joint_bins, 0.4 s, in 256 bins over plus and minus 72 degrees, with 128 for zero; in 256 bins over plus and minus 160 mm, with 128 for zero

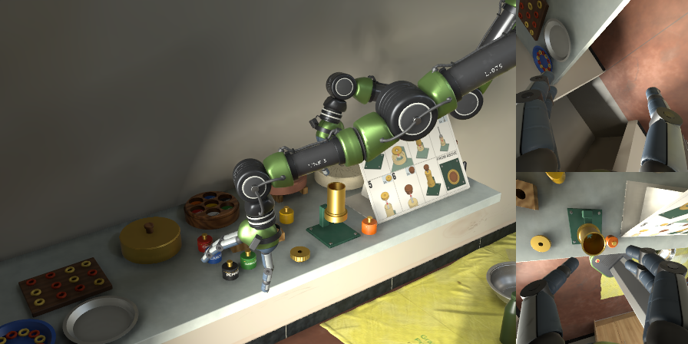R joints -16 20 86 14 -85 146, 577 -65 252, -16 -20 -97, -60 -76 25, 67, tips 0 -43 145, 12 42 147, -12 41 147. L joints 23 56 21 -4 -87 -23, 732 483 240, 48 0 -88, -88 0 -48, 126, tips 0 75 145, 12 -74 147, -12 -74 147. Torso joints 826. Base. Camera 393 1576 1061, 22 -86 -45, -97 -23 -4

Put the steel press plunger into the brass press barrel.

128 130 133 128 122 129 139 128 128 128 128 127 128 128 128 128 128 128 129 128 128 128 255 128 128 128 128 128 128 128 128 128 128 128 128 128
